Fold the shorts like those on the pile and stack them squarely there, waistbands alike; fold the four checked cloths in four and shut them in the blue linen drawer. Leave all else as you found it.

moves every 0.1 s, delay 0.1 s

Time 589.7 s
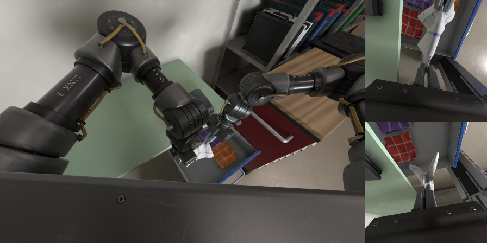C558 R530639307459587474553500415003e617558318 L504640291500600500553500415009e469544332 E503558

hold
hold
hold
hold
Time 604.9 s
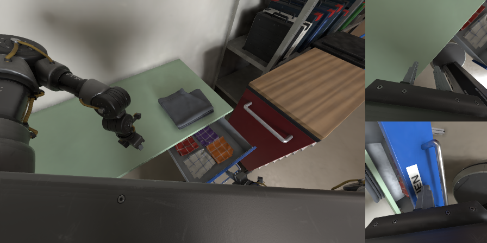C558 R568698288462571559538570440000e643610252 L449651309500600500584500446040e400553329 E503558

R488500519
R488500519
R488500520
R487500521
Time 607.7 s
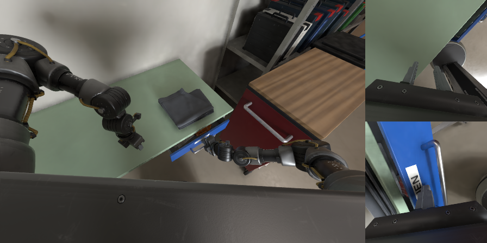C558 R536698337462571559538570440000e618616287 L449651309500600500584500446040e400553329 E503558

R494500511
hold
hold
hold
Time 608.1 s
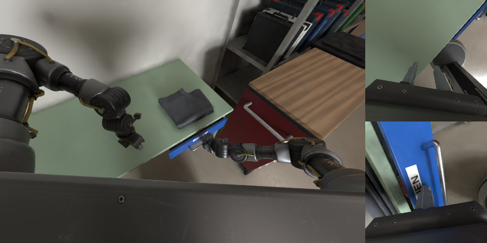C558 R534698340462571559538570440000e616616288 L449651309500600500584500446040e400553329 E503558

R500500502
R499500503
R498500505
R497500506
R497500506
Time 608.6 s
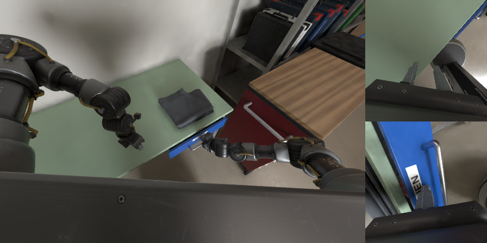C558 R534698341462571559538570440000e616616289 L449651309500600500584500446040e400553329 E503558

R498500506
R498500505
R498500506
R497500506
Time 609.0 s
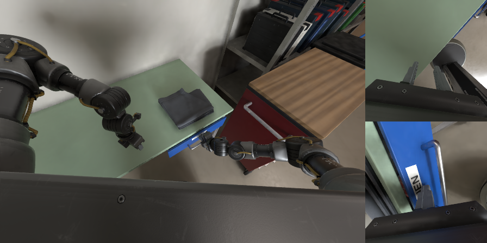C558 R533698343462571559538570440000e615616289 L449651309500600500584500446040e400553329 E503558

R497500506
R497500506
R498500506
R498499506
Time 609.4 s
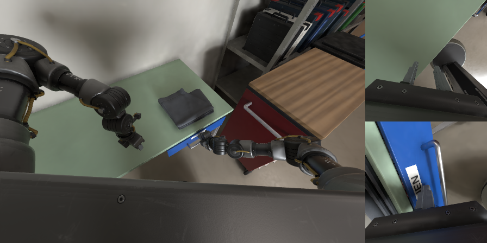C558 R531698345462571559538570440000e613616291 L449651309500600500584500446040e400553329 E503558

R498499505
R498500505
R498500505
R499500505
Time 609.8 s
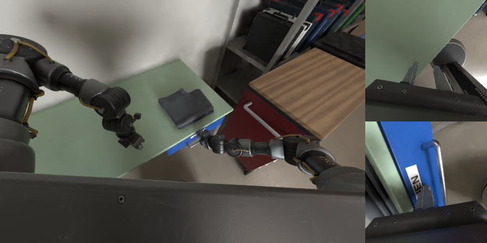C558 R531698346462571559538570440000e612616291 L449651309500600500584500446040e400553329 E503558

R499499504
R499499504
R499499504
R499499504
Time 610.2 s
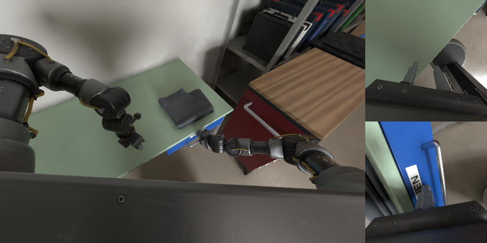C558 R530698347462571559538570440000e612616292 L449651309500600500584500446040e400553329 E503558

R499499504
R499499504
R499499504
R499499504
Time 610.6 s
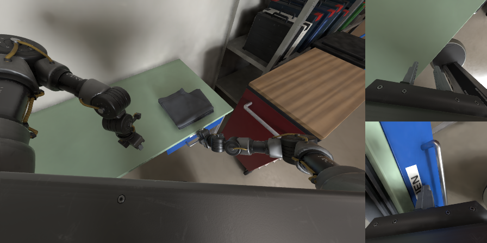C558 R530698347462571559538570440000e611616292 L449651309500600500584500446040e400553329 E503558

R499499505
R498499505
R500500500500500500500
R500500501
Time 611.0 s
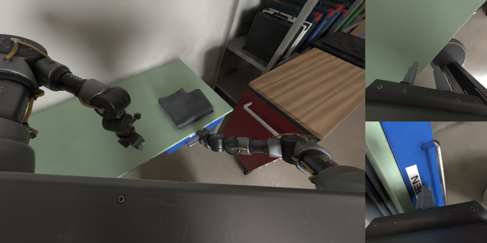C558 R529698348462571559538570440000e611616293 L449651309500600500584500446040e400553329 E503558

hold
R500500501
hold
hold
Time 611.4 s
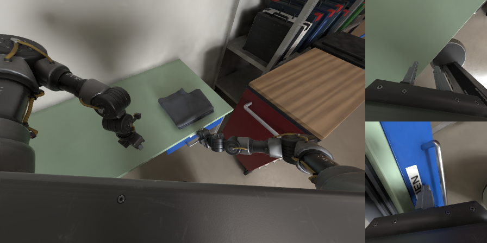C558 R529698348462572559539570440000e611616292 L449651309500600500584500446040e400553329 E503558

R504495496502501500500
R508490490
R511486483
R512483481501500500510
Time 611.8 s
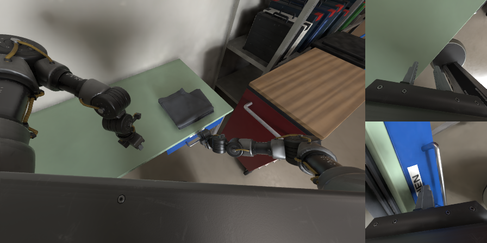C558 R532695344463571560538571440000e615615290 L450651308500600500584500446040e400553328 E503558

R513481479498500499507
R515479478495500497512
R516476478493500495500
R516475477491500495513
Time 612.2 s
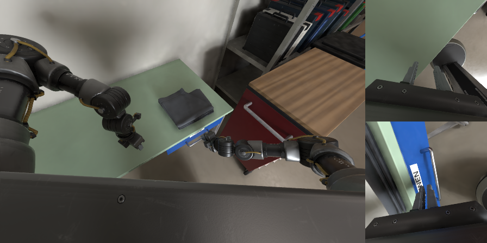C558 R537688337464574557540567438005e622612288 L449651309500600500584500446040e400553329 E503558

R517473477490500494500e517473510
R517472478489500494506e512470516
R516471480489500493500e504467524
R515471482488500492506e495466531
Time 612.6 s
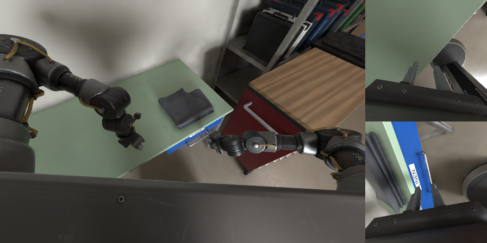C558 R543677328470583547544556430026e629602291 L449651309500600500584500446040e400553329 E503558

R514471484488500492500e486464537
R515471485487500492500
R515473487488500492500
R513474489489501492508
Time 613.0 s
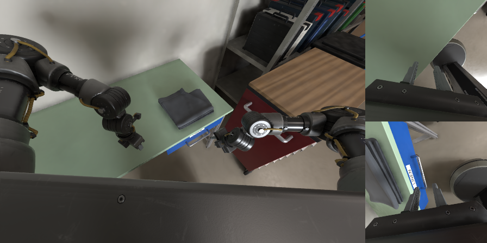C558 R549666321478592534549540423032e627589302 L450651308500600500584500446040e400553329 E503558

R511476491490501493500e482463527
R509479493492501494500e484463523
R506488496495500496500e489474514
R503495498
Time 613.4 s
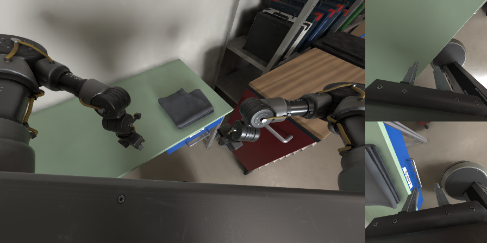C558 R553657318486596523551527419040e621575312 L449651309500600500584500446040e400553329 E503558

R501499500499500499500
hold
hold
hold
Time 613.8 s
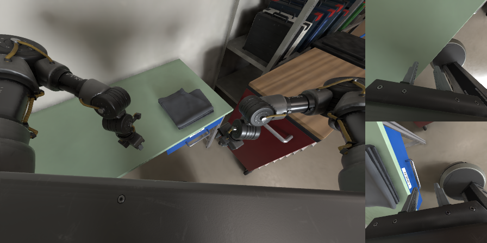C558 R553656318487597522552526418040e619572314 L449651309500600500584500446040e400553329 E503558

hold
hold
hold
hold
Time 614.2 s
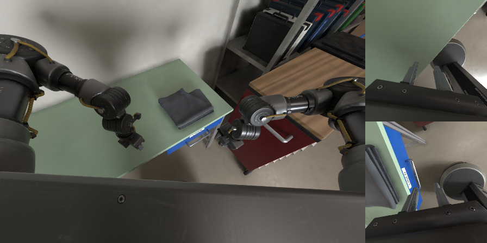C558 R553656318487597522552526418040e619572314 L449651309500600500584500446040e400554329 E503558

hold
hold
hold
hold
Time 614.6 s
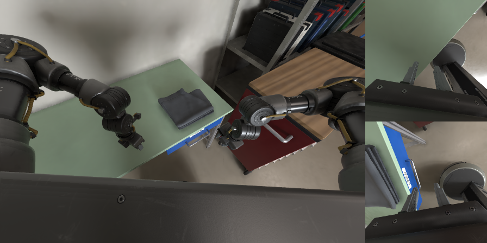C558 R553656318487597522552526418040e619572314 L449651309500600500584500446040e400554329 E503558

done
